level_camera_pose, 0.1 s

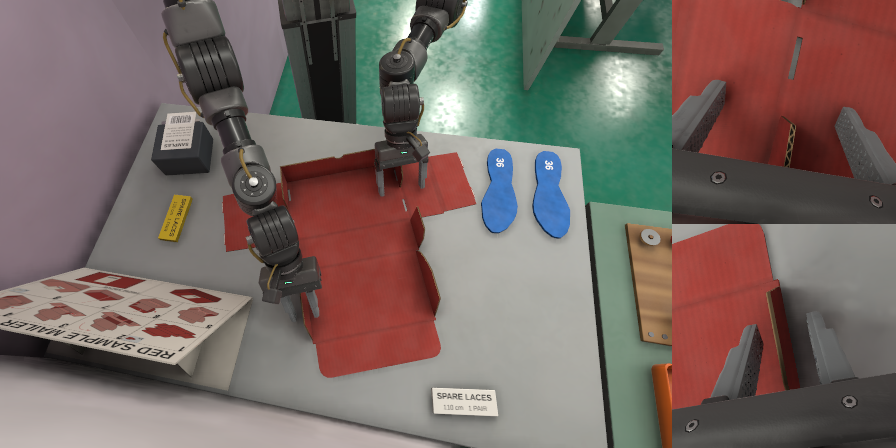R -109 750 128, 17 82 -54, -98 9 -17, 37. L 115 780 433, 8 89 -44, -98 -1 -19, 90. Base. Camera 798, -5 92 40, 100 6 0
R473688282517582446402509483037 L529695358508589456402499481090 B500500500

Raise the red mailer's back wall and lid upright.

R473688281517582446402508483036 L529699358507589455402498480090
